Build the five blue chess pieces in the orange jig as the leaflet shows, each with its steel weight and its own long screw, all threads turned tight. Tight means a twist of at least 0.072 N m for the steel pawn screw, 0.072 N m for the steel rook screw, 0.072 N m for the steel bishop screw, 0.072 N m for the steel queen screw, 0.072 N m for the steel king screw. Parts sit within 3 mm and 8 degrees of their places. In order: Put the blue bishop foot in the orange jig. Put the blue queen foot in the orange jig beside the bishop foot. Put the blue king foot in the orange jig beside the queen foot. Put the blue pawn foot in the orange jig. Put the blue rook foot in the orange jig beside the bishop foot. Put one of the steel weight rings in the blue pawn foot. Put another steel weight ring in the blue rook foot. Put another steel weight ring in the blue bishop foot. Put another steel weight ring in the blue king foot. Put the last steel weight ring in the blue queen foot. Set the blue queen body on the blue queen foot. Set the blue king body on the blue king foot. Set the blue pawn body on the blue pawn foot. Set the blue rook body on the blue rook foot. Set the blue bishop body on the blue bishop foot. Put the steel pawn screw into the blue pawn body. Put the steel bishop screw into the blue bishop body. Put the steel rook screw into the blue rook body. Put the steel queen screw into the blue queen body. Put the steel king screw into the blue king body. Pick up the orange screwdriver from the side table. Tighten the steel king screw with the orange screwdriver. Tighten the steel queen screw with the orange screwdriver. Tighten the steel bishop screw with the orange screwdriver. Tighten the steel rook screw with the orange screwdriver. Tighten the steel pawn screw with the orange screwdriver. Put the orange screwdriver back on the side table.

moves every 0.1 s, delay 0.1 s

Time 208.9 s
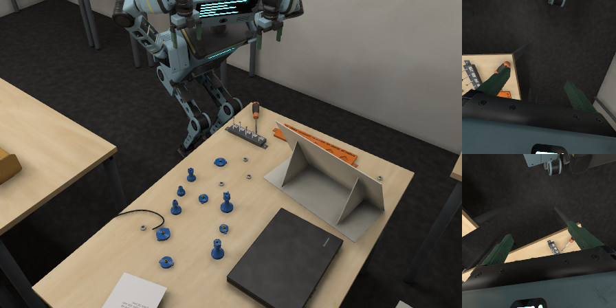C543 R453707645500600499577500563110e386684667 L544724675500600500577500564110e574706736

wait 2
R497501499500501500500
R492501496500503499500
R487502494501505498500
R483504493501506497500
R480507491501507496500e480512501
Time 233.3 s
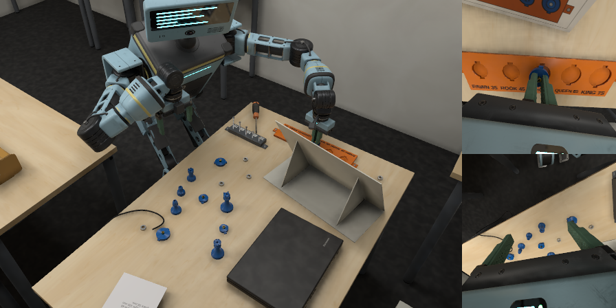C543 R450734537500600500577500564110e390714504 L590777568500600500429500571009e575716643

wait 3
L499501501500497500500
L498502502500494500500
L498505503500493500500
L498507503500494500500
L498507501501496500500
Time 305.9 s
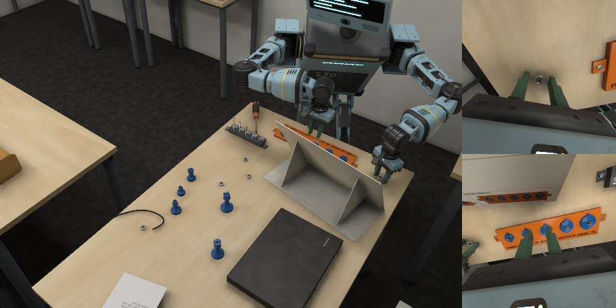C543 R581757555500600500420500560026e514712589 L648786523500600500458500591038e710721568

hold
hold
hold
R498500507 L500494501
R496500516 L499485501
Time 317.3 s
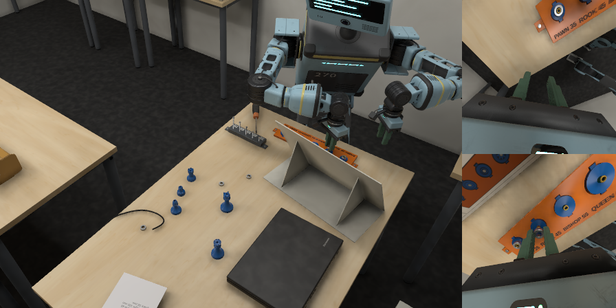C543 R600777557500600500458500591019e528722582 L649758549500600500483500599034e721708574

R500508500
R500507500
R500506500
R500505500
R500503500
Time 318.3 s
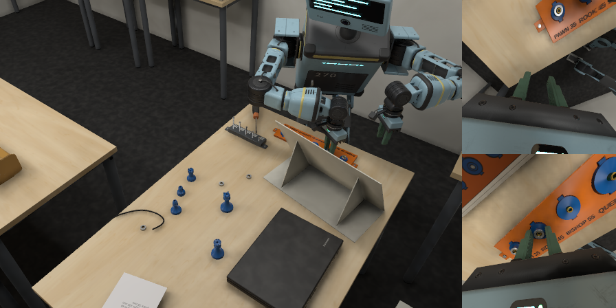C543 R600781557500600500458500591033e528725583 L649758549500600500483500599034e721708574

hold
hold
R500500500
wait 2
R500492500500500500504
R498483500500499500500
R492472502500496500500
R483465504500492500500
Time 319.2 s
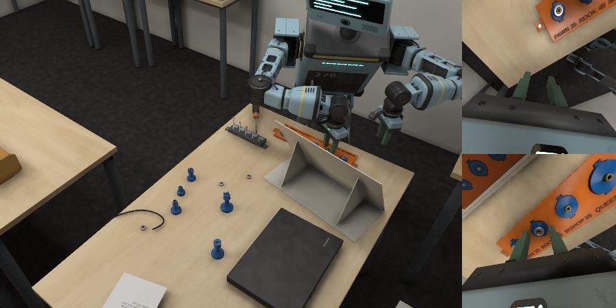C543 R600778557500600500458500591038e528723582 L649758549500600500483500599034e721708574

R470467508500486501500e473480512
R460473511500482501500e465483518
R456475513501480500500e461487523
R456476512501479500500
R455475510500478501500
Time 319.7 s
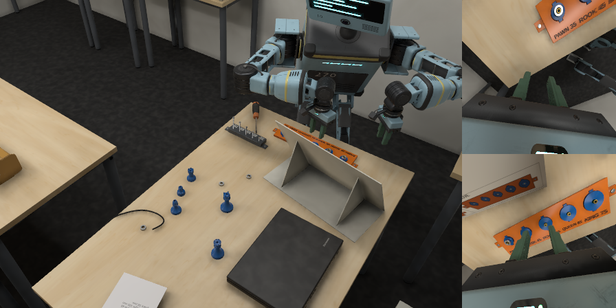C543 R583761562500600500435500576038e512714590 L649758549500600500483500599034e722708574

R455475508500478501500
R455474505501478501500
R455474502501478501500
R455473499500479500500
R456474497500479500500e481491525
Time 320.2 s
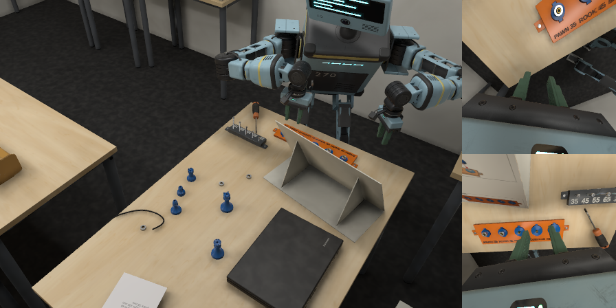C543 R558747566500600500409500542038e495710605 L649758549500600500483500599034e722708574

R455475494501478501500e486485523
R456477490501476501500e489485520
R459486484500474501500e493489514
R463497478500473501500e497494507
R470510472500473500500
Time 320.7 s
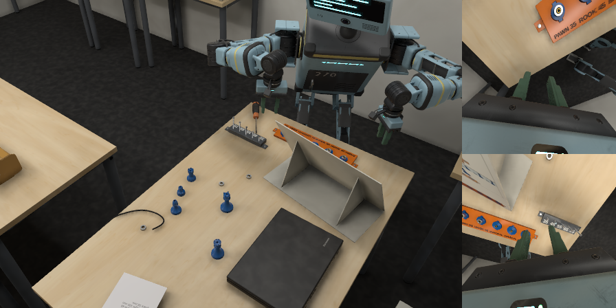C543 R534734562500600500400500499038e488704617 L649758549500600500483500599034e722708574

R477522468500474500500
R485531466500475500500
R490537465500477500500
R493540464500478501500
R494540464499478501500 L500500500
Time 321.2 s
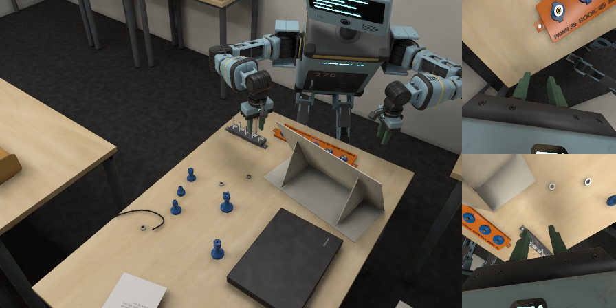C543 R522747545501600501412501453038e490708612 L649758549500600500483500599034e721708574

R495539465499478500500
R495539466500479500500
R496537471500482500500
R497533478499486500500
R499525487499492500500
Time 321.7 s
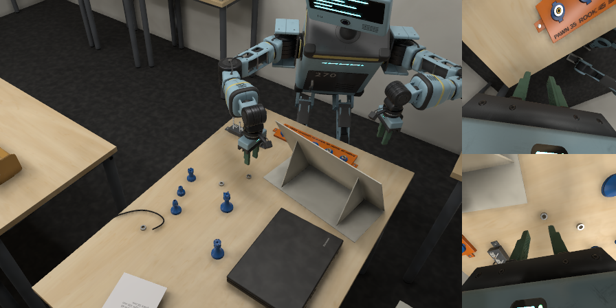C543 R518767526500600501436501423038e500716600 L649758549500600500483500599034e721708574

R501517495
R501508499
hold
hold
R501500500
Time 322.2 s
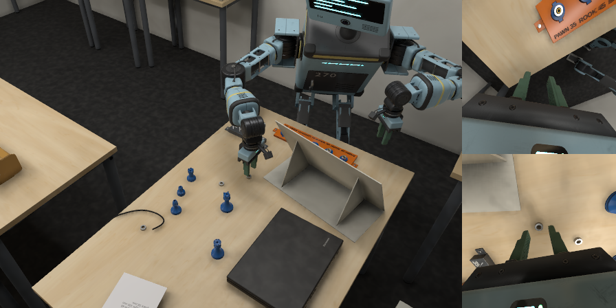C543 R517775523500600500442500419038e503720598 L649758549500600500483500599034e721708574

hold
hold
R500504500
R499509501
R499515502
R498519502
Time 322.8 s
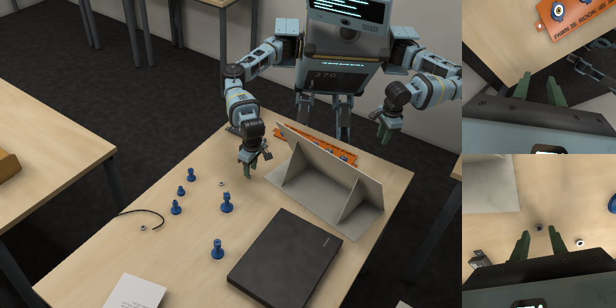C543 R517777523500600500442500419038e503721598 L649758549500600500483500599034e721708574

R499519502
R500514501
R500510500
R500506500
hold
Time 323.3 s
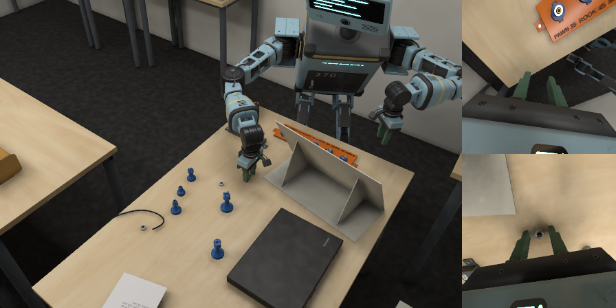C543 R516785524500600500442500419038e502724598 L649758549500600500483500599034e721708574

R500504500
hold
hold
R500502500500500500462
R500501500
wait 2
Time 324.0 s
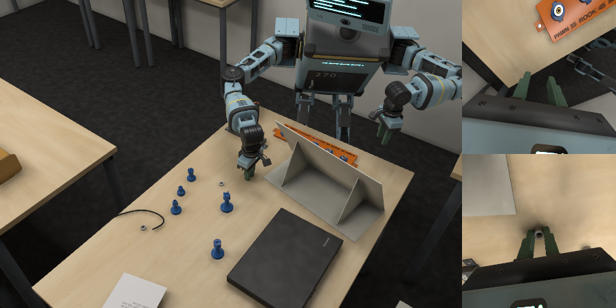C543 R517785524500600500442500419019e502724599 L649758549500600500483500599034e721708574

R500501500
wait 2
R500493500
R499483501e498489501
R498471506500503500500e493483505
R495466515500507500500
R491474530500513500500
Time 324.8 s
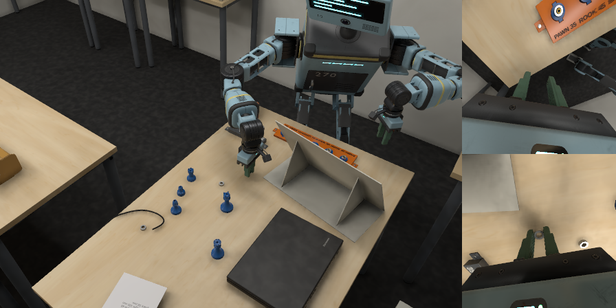C543 R516778525500600500440500420019e501720600 L649758549500600500483500599034e721708574

R488486542500519500500
R487495548501522500500
R489499549501523499500
R497501547500525499500
R506500543500527500500
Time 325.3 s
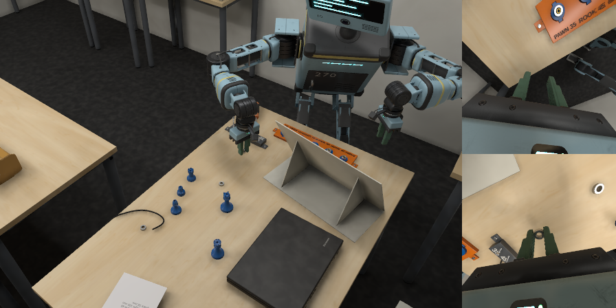C543 R511771547500600500417500445019e485718619 L649758549500600500483500599034e721708574

R520500535501528500500
R532501525501527500500e498497505
R542501515500526500500
R549499508500525499500
R552500505500524499500
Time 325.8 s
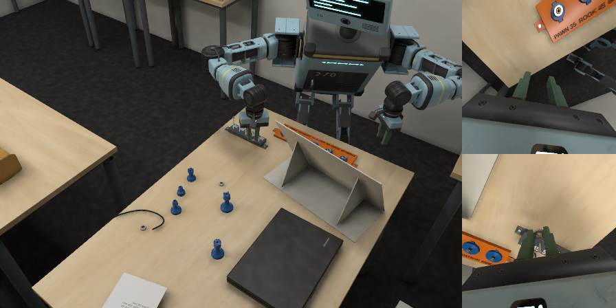C543 R524771564499600500400499493019e481717627 L649758549500600500483500599034e721707574

R553500503500523500500
R552499503500523500500e520498467
R552499503500523499500e522497467
R552499502500523499500e524499467
R552500502500523499500e529500466
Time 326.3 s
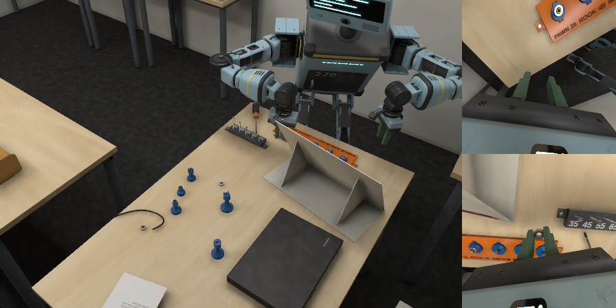C543 R553771566500600500407500537019e491717610 L649758549500600500483500599034e721708574

R552499502500523500500
R551500503500522500500
R545503503500519499500
R535507502500516499500
R520510501500510499500
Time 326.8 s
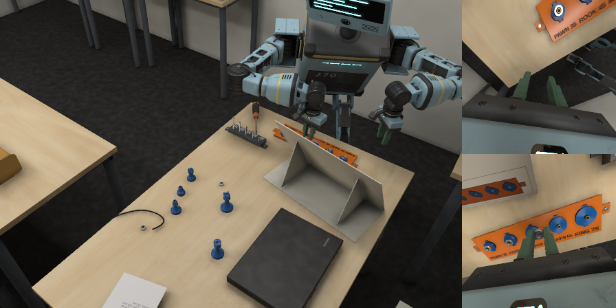C543 R581771567500600500430500571019e509718592 L649758549500600500483500599034e721708574

R508511501
R502507500
hold
hold
R499500500
